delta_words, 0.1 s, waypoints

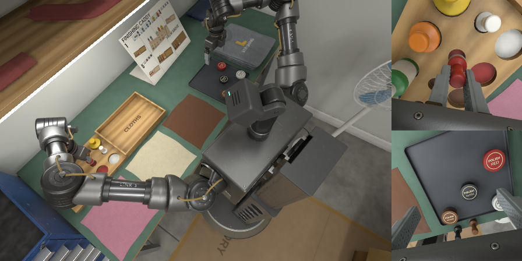R 67 764 818, 0 100 0, 64 0 77, 110. L -532 870 309, 0 100 0, 98 0 -22, 20. Base. Camera 958, -4 89 45, 100 4 0

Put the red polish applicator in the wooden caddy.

R near 1 tipaway 0 L down 8 cw 1 close 5
